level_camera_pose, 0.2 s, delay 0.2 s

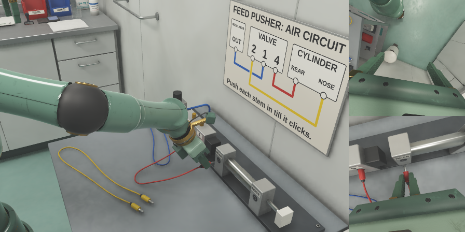R 86 608 741, 47 86 18, 44 -6 -90, 12. L -598 315 1230, 0 100 0, -62 0 79, 110. Base. Camera 680, 0 52 85, 100 0 0
R521652435547586518544494410012 L351579558500600500438500579110 B500500500

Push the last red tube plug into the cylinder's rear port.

R525652437547586518544494410000
